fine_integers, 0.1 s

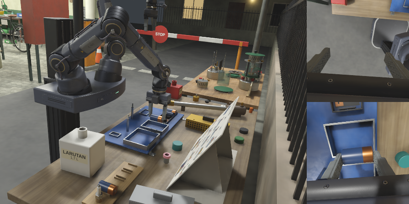R 463 -25 105, 0 0 -100, 100 -1 0, 60. L 161 466 471, 0 0 -100, 0 -100 0, 110. Base. Camera 891 -1067 592, -37 86 -35, 90 42 7
46338,-2515,10550,-22311,-22069,55,6035,16101,46619,47097,-31411,1,31,11000,0,0,0

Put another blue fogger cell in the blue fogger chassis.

45666,4568,10881,-22289,-22059,10,5207,16093,46619,47093,-31413,1,4,11000,-7,-6,2
